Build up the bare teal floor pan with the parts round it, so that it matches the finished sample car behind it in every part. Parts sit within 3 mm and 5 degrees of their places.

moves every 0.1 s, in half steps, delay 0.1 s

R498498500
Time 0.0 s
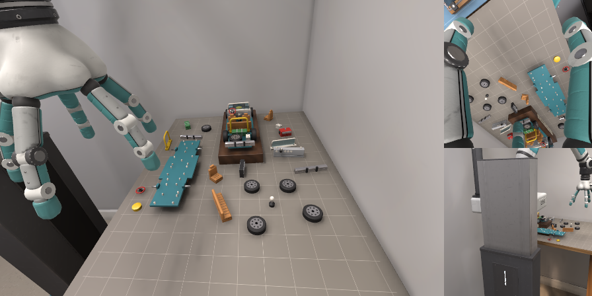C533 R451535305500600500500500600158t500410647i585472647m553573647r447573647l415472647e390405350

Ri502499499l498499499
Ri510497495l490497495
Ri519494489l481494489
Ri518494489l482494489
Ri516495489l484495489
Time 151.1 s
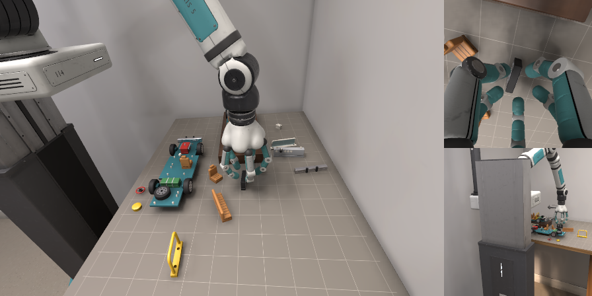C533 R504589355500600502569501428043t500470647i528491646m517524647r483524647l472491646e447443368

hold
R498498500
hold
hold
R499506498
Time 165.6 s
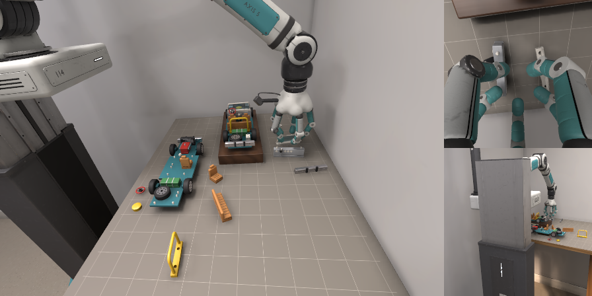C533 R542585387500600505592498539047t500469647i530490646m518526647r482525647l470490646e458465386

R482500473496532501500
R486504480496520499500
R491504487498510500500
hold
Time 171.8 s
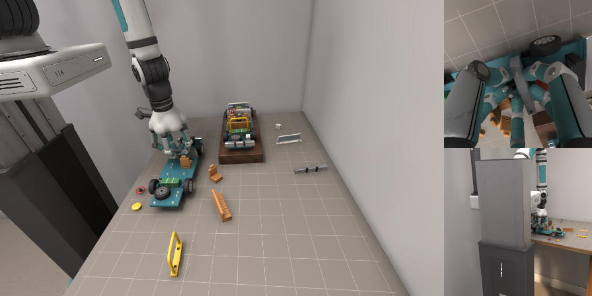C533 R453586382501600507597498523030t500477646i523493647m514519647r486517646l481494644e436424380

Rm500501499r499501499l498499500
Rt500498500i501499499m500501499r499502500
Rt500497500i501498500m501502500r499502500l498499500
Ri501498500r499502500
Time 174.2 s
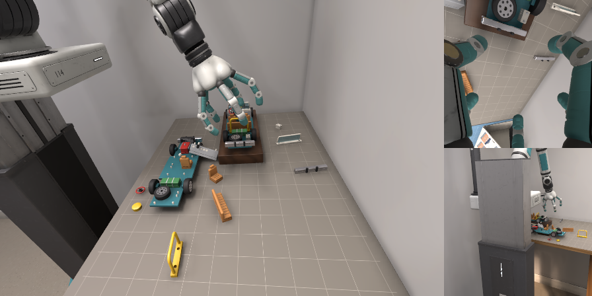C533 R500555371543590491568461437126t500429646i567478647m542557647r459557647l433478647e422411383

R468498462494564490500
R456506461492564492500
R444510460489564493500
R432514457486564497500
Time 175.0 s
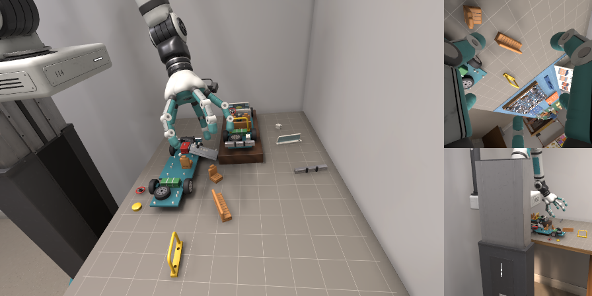C533 R476559352518581445486447417129t500427646i570478647m543558647r457559647l430477647e426414387

R394536462491542512500
R393538466495534513500
R394538471498530516500
R397536475502524517500
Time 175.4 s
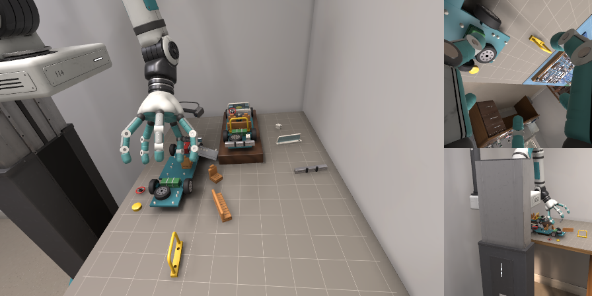C533 R453567344493578437465439429129t500427646i570478647m543558647r457559647l430477647e433420385

R402534479504520517500
R416532482505516515500
R431528488504512511500
R452522493504508507500
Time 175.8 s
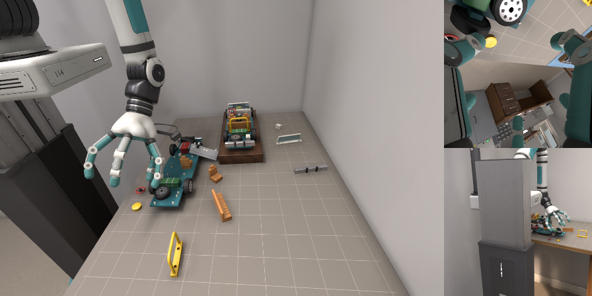C533 R432575339473577442462436433128t500429647i570478647m543558647r457559647l430477647e437426378

R470520495503506505500
R486520497
R494522499
R498522500
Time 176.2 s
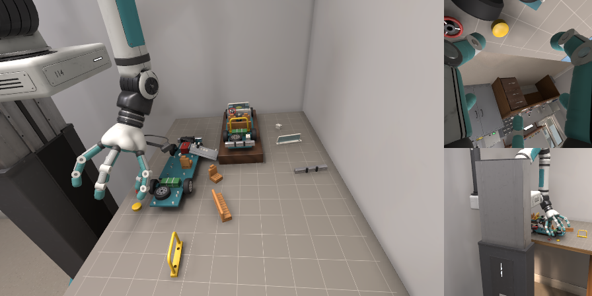C533 R425580338468577445461436434129t500427646i570478647m543558647r457559647l430477647e440430374

R498520500
R498520500
R498520500
R497512503
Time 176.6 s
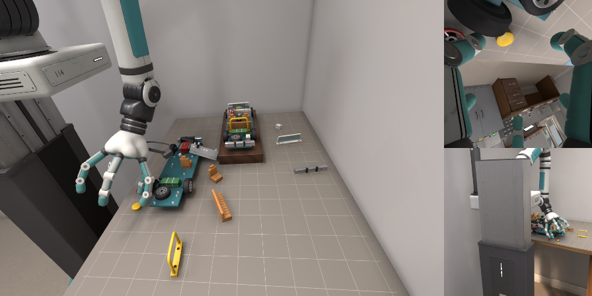C533 R424585338468577444461436434129t500427646i570478647m543558647r457559647l430477647e444435373

R494504507
R491498512
R488498518
R487498521
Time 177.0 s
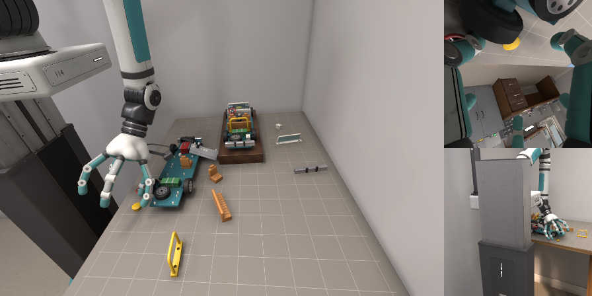C533 R424586340468577444461436434129t500427646i570478647m543558647r457559647l430477647e445437374

R487500521
R487500521
R486498517
R492498506
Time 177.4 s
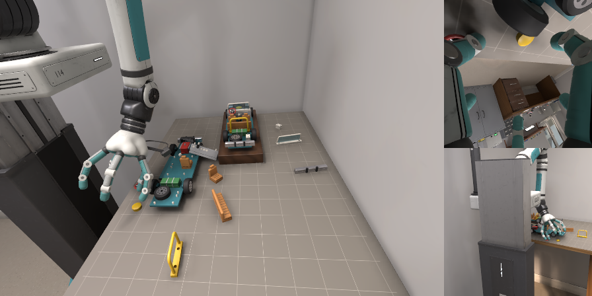C533 R421586345468577444461436434129t500427646i570478647m543558647r457559647l430477647e446437379

R499498498
R501490494
R501480496
R498476500
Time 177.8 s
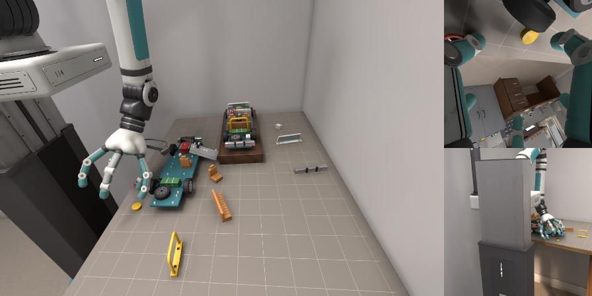C533 R421586346468577445461436434129t500427646i570478647m543558647r457559647l430477647e445436380

R498476500
R498478500
R498478500
R496486499
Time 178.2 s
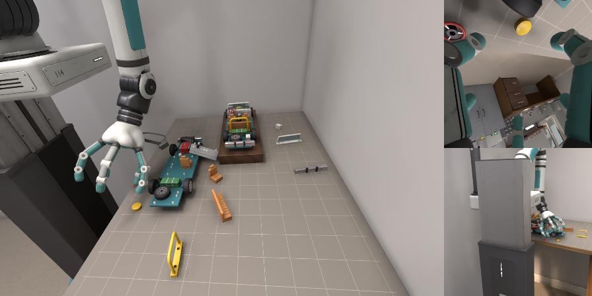C533 R421581346468577445461436434129t500427646i570478647m543558647r457559647l430477647e442431380

hold
hold
hold
hold
R503494486
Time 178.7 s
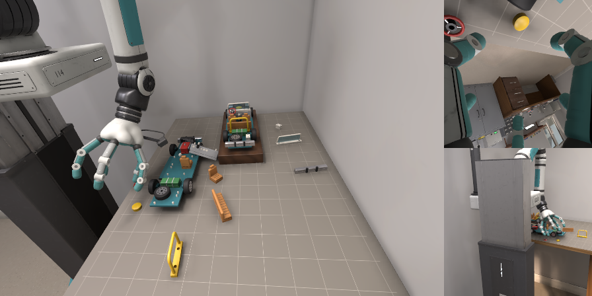C533 R420579346468577445461436434129t500427646i570478647m543558647r457559647l430477647e441429380

R508490473500502500500
R514492458
R516498450500500500500
R514504460
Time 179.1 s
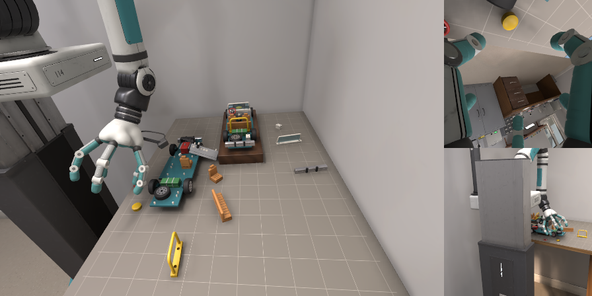C533 R423578341467577445461436434129t500427646i570478647m543558647r457559647l430477647e439428376

R508508475
R502514490
R499520498
R498522500
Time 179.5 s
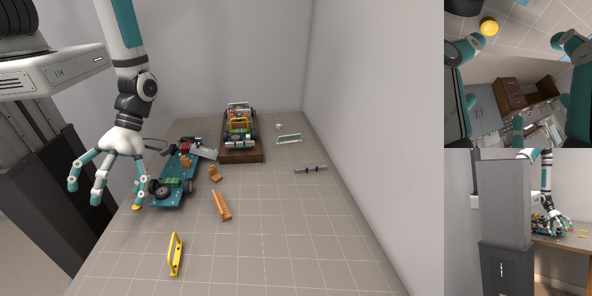C533 R425580334467577445461436434129t500427646i570478647m543558647r457559647l430477647e440430370

R498522500
R498520500
R498520500
R497512495
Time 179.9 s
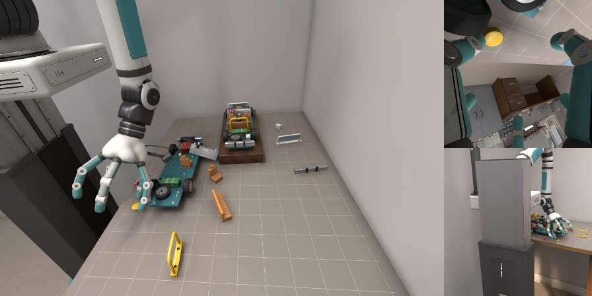C533 R425585334467577445461436434129t500427646i570478647m543558647r457559647l430477647e443435370

R496504491
R495498485
R495498478
R495498476
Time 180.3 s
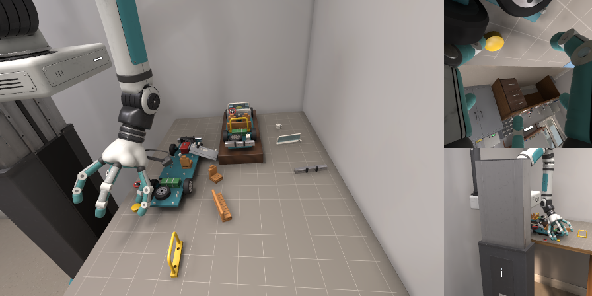C533 R424586333467577445461436434129t500427646i570478647m543558647r457559647l430477647e443437367

R495500476
R495500476
R497498479
hold
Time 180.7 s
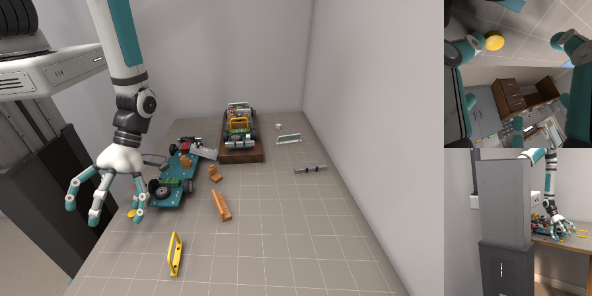C533 R424587327467577445461436434129t500427646i570478647m543558647r457559647l430477647e442437363

R500496502
R499490506
R497482503
R498476500
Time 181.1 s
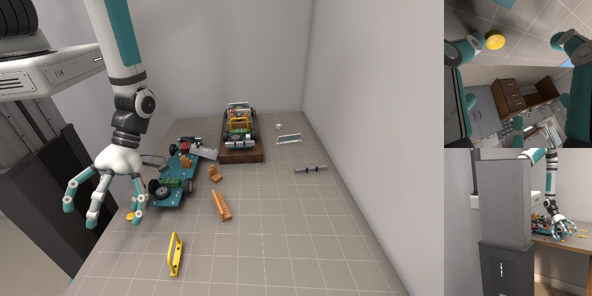C533 R424586327467577445461436434129t500427646i570478647m543558647r457559647l430477647e441436362

R498476500
R498476500
R498478500
R498486500
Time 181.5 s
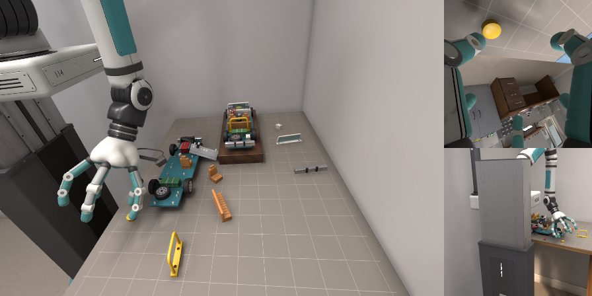C533 R424581327467577445461436434129t500427646i570478647m543558647r457559647l430477647e438431363

hold
hold
hold
R503494505500498498500
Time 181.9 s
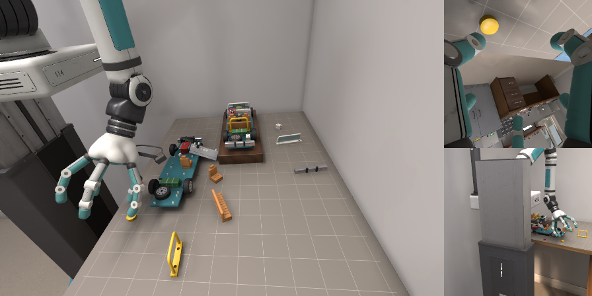C533 R424579327467577445461436434129t500427646i570478647m543558647r457559647l430477647e437430364

R507488512501496494500t500506500i499500500m499499500r501499500l502501500
R510486517503500486500t500509500i495501500m497496500r503496500l505502500
R514488520505504479500t500512500i492502500m495493500r505493500l508503500
R517492523508508475500t500509500i490503500m494492500r506491500l510503500
